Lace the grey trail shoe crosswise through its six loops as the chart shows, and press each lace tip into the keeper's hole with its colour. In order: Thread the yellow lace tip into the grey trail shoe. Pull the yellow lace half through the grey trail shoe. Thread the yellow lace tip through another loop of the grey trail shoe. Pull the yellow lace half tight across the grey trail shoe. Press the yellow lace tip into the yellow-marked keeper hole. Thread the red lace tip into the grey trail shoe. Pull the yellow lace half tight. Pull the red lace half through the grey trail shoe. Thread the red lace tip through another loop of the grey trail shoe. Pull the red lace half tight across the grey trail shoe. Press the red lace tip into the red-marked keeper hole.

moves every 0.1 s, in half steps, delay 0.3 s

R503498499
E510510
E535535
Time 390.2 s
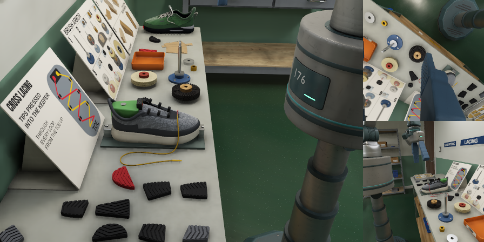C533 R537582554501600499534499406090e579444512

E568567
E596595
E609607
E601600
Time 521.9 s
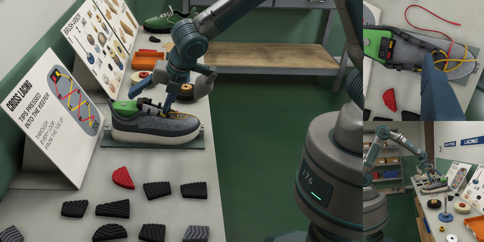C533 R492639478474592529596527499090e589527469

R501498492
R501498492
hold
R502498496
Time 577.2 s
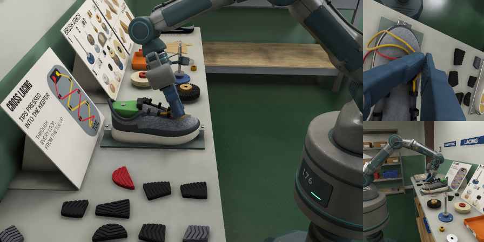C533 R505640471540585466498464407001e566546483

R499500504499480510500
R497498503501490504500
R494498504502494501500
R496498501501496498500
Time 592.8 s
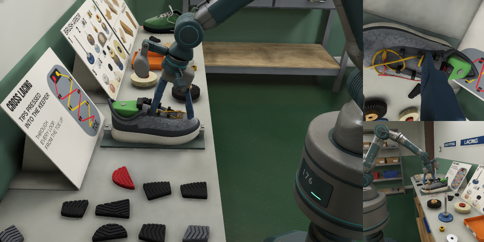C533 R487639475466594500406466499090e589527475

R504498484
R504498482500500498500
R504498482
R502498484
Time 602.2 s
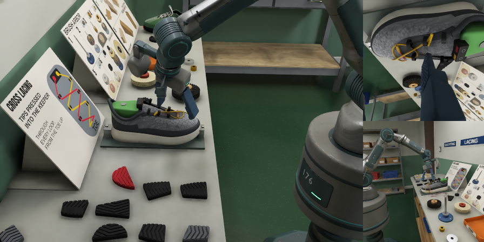C533 R492635480492590543413473540090e582532466

R502498499
hold
R502498499
R502500499
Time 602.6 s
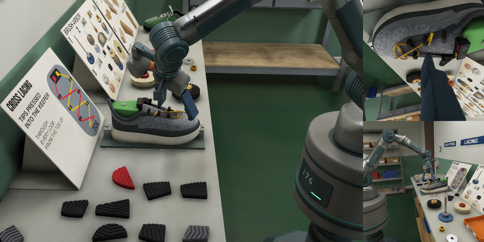C533 R493635480493589546414472542090e580533464

hold
hold
hold
R500506500
R497516499
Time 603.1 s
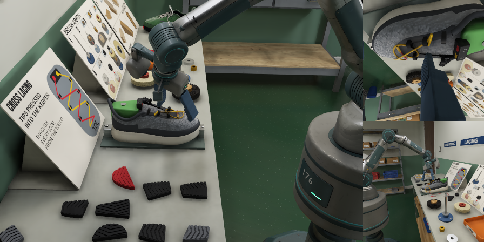C533 R492635480494589546414472542090e580534464

R497516499
R498508497
R498500494
R499496491
R496494491
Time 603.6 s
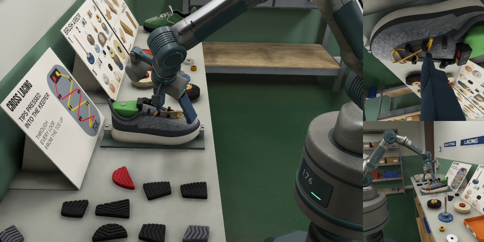C533 R492638480494589546414472542090e578535464

R496496491
R496498491
R498500489
R497500488
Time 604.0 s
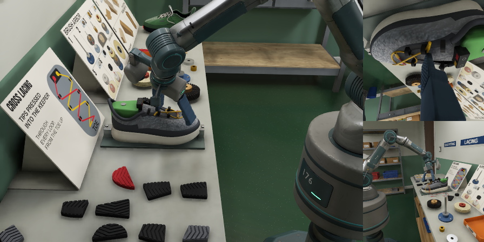C533 R491638479494589546414472542090e578536463

R500500488
R499502491
hold
hold
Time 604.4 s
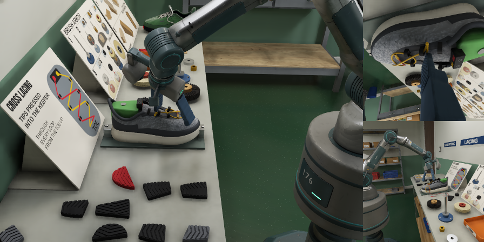C533 R490637477494589546414472542090e577536463

R501502497
hold
R498502494
R499500491
R497500488
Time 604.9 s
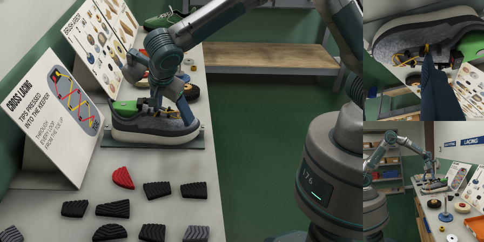C533 R490637476494589546414472542090e577536462

R498502489
hold
R502502499
hold
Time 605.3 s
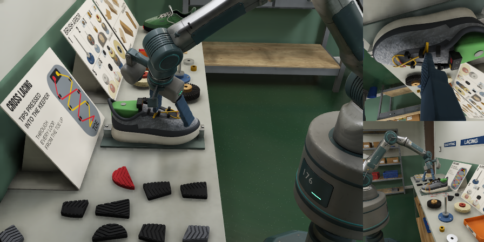C533 R489637475494589546414472542090e577537462

R502500499499500498500
hold
hold
R503500501
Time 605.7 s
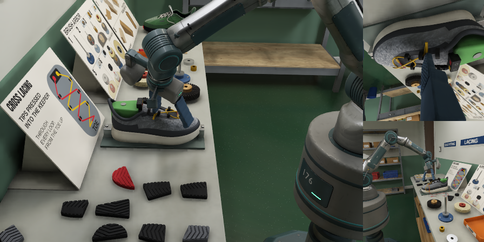C533 R489637474494589546414472542090e577537461

hold
R504492502498498501500
R506484501497496502500
R511470502492492505500
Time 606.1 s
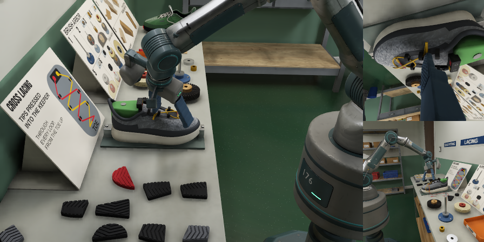C533 R489637474494589545413473542090e576537461

R513464502488486507500
R510472501490490506500
R504488500
hold
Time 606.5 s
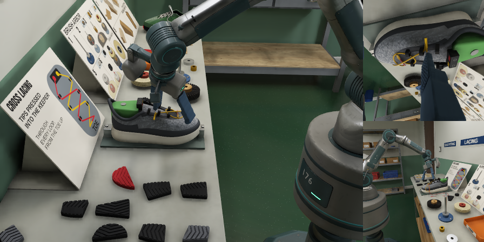C533 R490634475490591541412472539090e580534463

hold
hold
hold
R504496500
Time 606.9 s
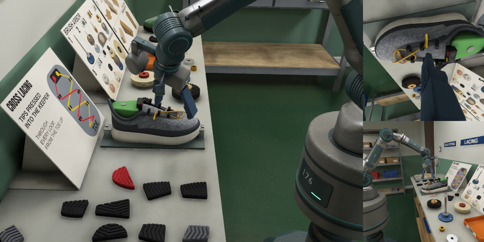C533 R491632475487592538412472537090e584531465

R505496502
hold
hold
hold
R500496496497478495460
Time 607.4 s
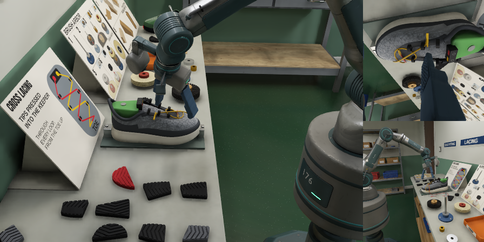C533 R491631475487592538412472538090e584531465

R499494494494456489460
R500494496493448485460
R501496496493448485500
R499496494493448487460
R499494494493448487463
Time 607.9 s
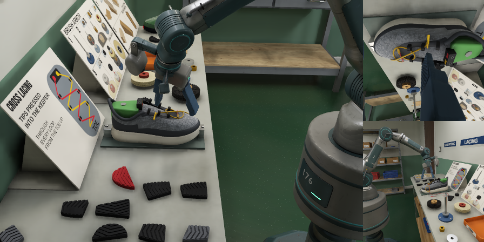C533 R491631474485593534406476524090e586530466

R500494494492448486500
R501494494492450485500
R500496492493450486500
R500496494493448487500
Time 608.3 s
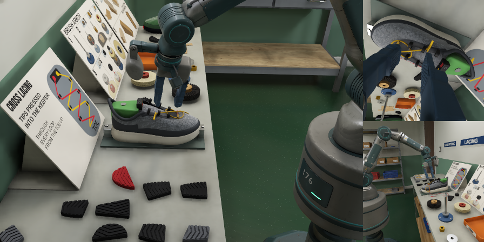C533 R490630473484596523402487486029e587529468

R502496494493448486500
R501494494493448484500
R500496493493448485500
R501498493495448488500
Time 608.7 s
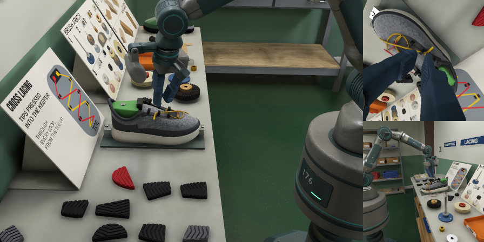C533 R490630472488599512413495450013e585530470

R503498494495448489500
R502498493495444491500
R498498494498426494500
R496500493501404497500
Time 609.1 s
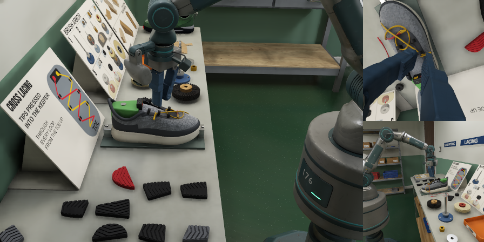C533 R489630470496600503439500421013e582532472

R495504489501394497500
R495508487502392500500
R495510485500390500500
R498508487500390500500
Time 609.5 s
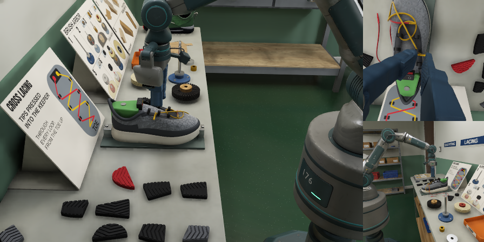C533 R489630469500600500490500401013e579534472

R501510487503392499500
R503514484503392500500
R504518482500392500500
R506518484500400500500
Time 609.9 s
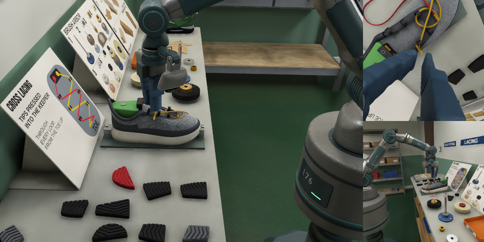C533 R487632467500600500566500425013e577536471

R505510488502436500500
hold
hold
hold
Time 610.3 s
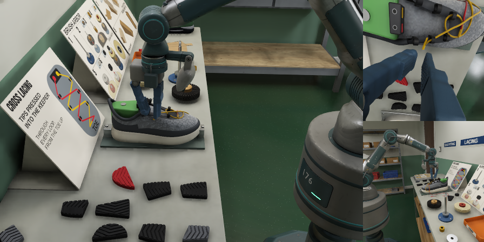C533 R487636463500600500600500494013e576536470

R504518498486494502500
R506536494472486501500
R504536500474488501500
R504524504484492503500
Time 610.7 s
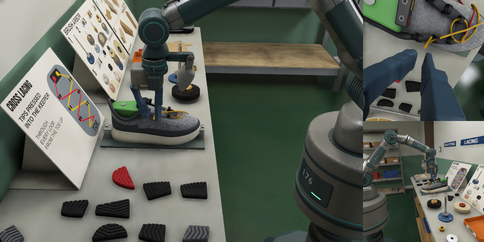C533 R487637463500600501600500504013e576537469

R503514506492496501500
R503508508
R503504506
hold
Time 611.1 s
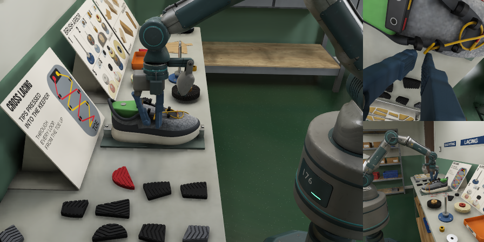C533 R488643462500599485599502511013e574538474

hold
R504498502
R501498504
hold
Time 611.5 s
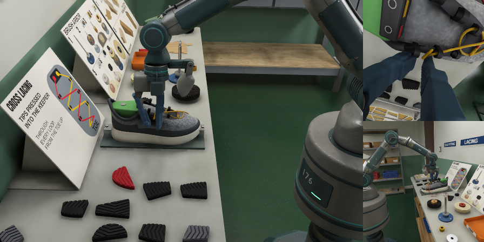C533 R488645464500598482599502512013e573539475

hold
R501498504500500500487
hold
R501498504502500500500
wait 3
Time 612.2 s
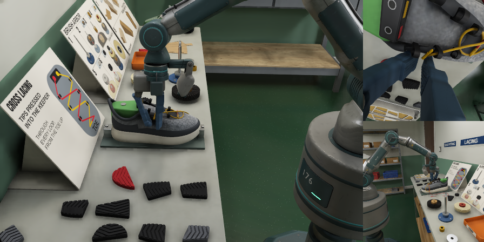C533 R488645464500598482599502512003e573539475

hold
hold
hold
hold
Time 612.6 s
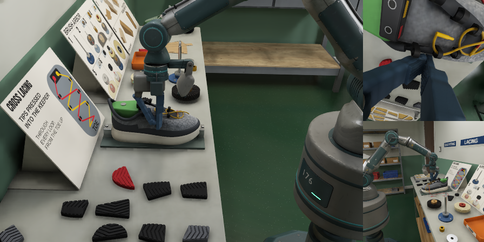C533 R488645464500598482599502512000e573539475

R502476496
R503454490
R507440495500502500500
R507444505500508498500
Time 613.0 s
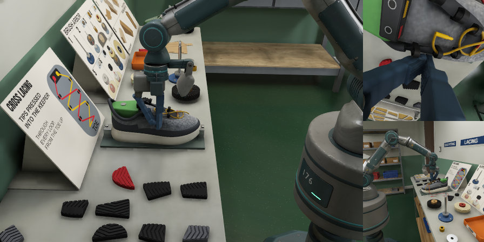C533 R488645464500598482599502512000e573539475

R509456513501532490500
R510470517502558482500
R512480522502570480500
R515486526501570480500
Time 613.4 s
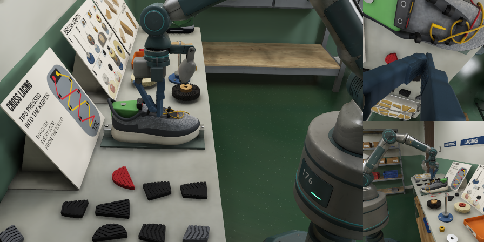C533 R489634464500599483600501507000e577536474

R515490525502570479500
R514494522502572480500
R514498520502572480500
R514498517501570479500
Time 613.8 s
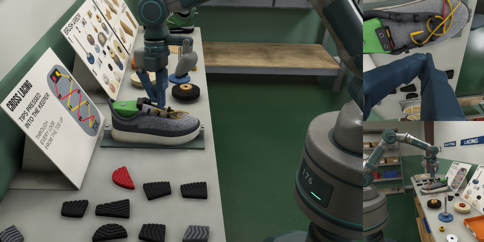C533 R490630468506598483592488463000e577536476

R513502515501570479500
R515506513502572480500
R515510510502572479500
R514512507501570479500
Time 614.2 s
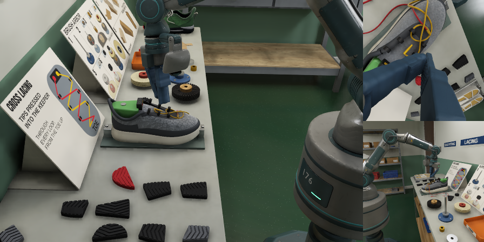C533 R493630473512597479552476418000e576537479

R514514509502570480500
R513514507502566480500
R510506504501542488500
hold
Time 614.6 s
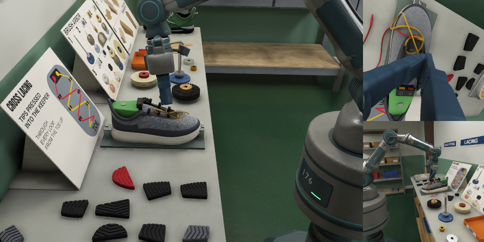C533 R496633476515595473498473404000e575538482

hold
R501498498
hold
hold
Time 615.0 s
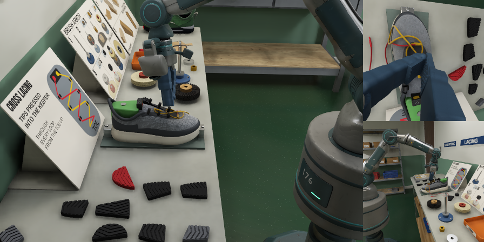C533 R497634477515594471472476407000e575538483

hold
R501498498
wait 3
R500506498500500500540
R496514499500500500540
R493516498500500500540
